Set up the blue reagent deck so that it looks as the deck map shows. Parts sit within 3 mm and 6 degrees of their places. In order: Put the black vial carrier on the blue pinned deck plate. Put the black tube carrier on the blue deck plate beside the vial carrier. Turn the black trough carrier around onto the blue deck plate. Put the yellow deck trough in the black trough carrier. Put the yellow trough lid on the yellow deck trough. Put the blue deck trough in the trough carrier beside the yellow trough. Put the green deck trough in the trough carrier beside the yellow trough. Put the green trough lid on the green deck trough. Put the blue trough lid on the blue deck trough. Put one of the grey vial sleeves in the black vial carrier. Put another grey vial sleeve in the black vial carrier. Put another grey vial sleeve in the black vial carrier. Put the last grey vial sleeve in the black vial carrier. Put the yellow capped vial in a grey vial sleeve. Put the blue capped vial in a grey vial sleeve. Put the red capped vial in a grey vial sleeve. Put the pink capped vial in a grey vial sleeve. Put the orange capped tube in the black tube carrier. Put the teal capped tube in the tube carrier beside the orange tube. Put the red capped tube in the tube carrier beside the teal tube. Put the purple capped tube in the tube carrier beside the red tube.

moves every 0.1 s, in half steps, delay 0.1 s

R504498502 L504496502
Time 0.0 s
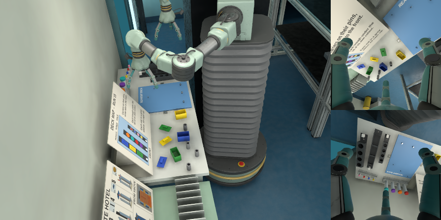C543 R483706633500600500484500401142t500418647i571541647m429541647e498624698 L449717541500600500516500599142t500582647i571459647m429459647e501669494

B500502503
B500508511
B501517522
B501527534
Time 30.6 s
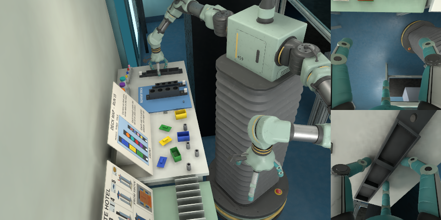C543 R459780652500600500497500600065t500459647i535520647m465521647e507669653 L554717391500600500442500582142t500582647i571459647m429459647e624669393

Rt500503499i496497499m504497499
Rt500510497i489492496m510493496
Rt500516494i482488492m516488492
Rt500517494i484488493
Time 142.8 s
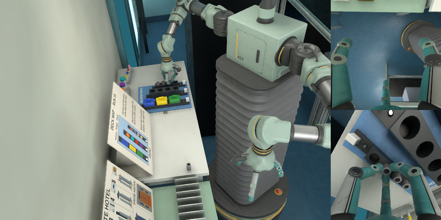C543 R476770608500600498405499468016t500485646i515509646m487508646e511669655 L554717391500600500442500582142t500582647i571459647m429459647e624669393

R502492499t500498500i502502500m497501500
R502478499t500496500i503502500m496502500
R503464497
R504442483500498500500m496502500
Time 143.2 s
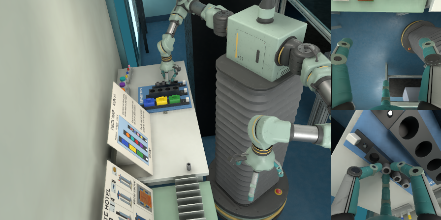C543 R476769608500600498405499468021t500482646i517510646m485509647e512669655 L554717391500600500442500582142t500582647i571459647m429459647e624669393

R508430460500494500500t500498501
R512440427500490500500
R516462397500486500500
R519484377502482499500t500499500
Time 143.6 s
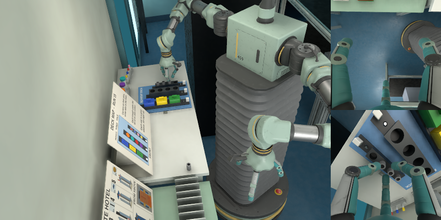C543 R477759602499600498406499466027t500478647i519511647m481511647e513668656 L554717391500600500442500582142t500582647i571459647m429459647e624669393

R520494368502478499500
R520498368500474500500
R522498367500474500500
R522498369500474500500
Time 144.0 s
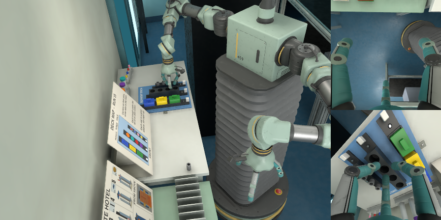C543 R480757580500600499411499454028t500477647i519511647m481511647e494669643 L554717391500600500442500582142t500582647i571459647m429459647e624669393

R524496368500474500500e394512369
R522496367500474500500e403508360
R520496368500476500500e415504351
R520498368500476500500
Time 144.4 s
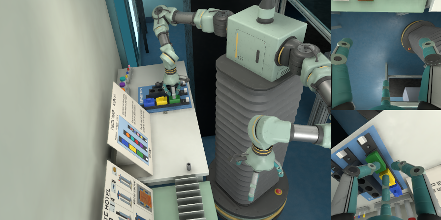C543 R483757556500600499420499440028t500477647i519511647m481511647e475672622 L554717391500600500442500582142t500582647i571459647m429459647e624669394

R521498370500476500500
R522498369498474501500
R522496369498474501500
R522496369498474501500
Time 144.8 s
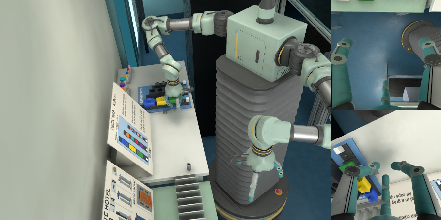C543 R486757533500600500430500429028t500477647i519511647m481511647e464673595 L554717391500600500442500582142t500582647i571459647m429459647e624669394

R521496370500474500500
R521498370500474500500
R521498370500476500500
R521498370498476501500
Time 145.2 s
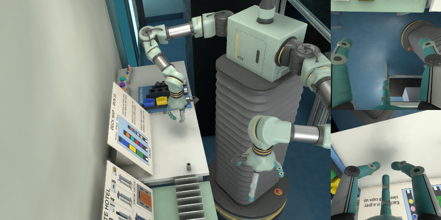C543 R490757509500600500442500418028t500477647i519511647m481511647e461674569 L554717391500600500442500582142t500582647i571459647m429459647e624669394

R519498371498476501500
R519498371498474501500
R519496371500474500500
R521496372500476500500
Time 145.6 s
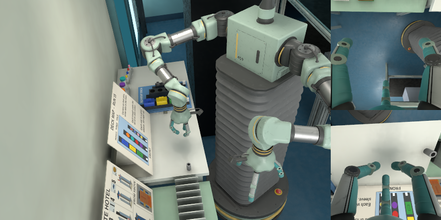C543 R493757485500600500455500411028t500477647i519511647m481511647e466675546 L554717391500600500442500582142t500582647i571459647m429459647e624669394

R520496374498476501500
R519498381498480501500
R515498395498484501500
R512498427498490501500
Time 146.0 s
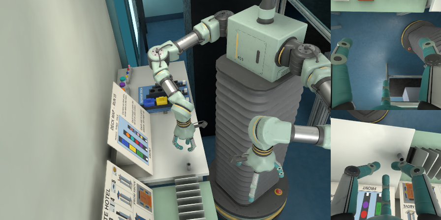C543 R496757462500600501469501405028t500477647i519511647m481511647e475677526 L554717391500600500442500582142t500582647i571459647m429459647e624669394

R509502458498494501500
R504522483
R501540497
R499550503
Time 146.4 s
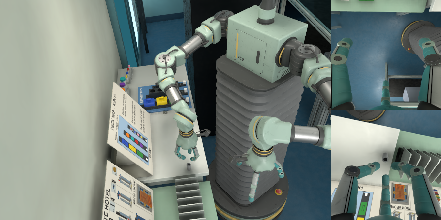C543 R498758451500600501473501404028t500477647i519511647m481511647e481679517 L554717391500600500442500582142t500582647i571459647m429459647e624669394

R500544504
R501528502
R501512504
hold
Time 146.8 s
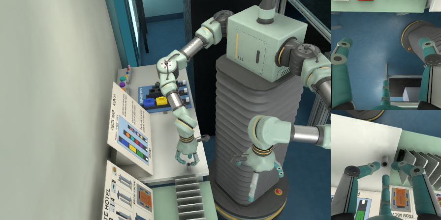C543 R498767451500600500473500404028t500477647i519511647m481511647e483686517 L554717391500600500442500582142t500582647i571459647m429459647e624669394

hold
hold
hold
hold
R500496504
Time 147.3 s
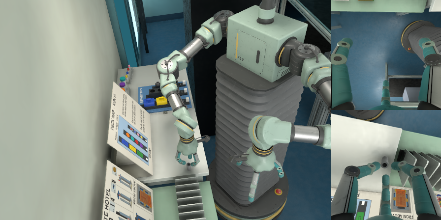C543 R498767451500600500473500404028t500477647i519511647m481511647e483686517 L554717391500600500442500582142t500582647i571459647m429459647e624669394

hold
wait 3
Re505530507
Re509552512
Re512568515
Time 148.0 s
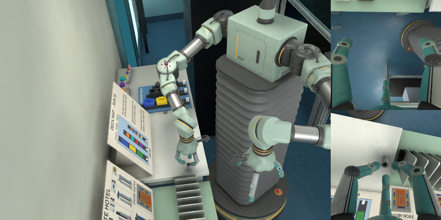C543 R497767451500600500473500404028t500477647i519511647m481511647e483686517 L554717391500600500442500582142t500582647i571459647m429459647e624669394

Re518566512
Re523566510
Re527566509
R501498504e532564505
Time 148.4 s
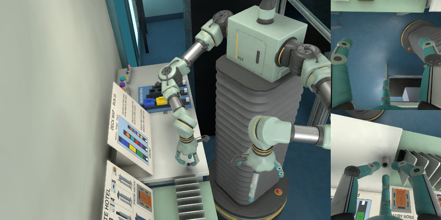C543 R497767451500600500473500404028t500477647i519511647m481511647e485698520 L554717391500600500442500582142t500582647i571459647m429459647e624669394

Re536562503
Re540560499
Re544556498
Re549554494
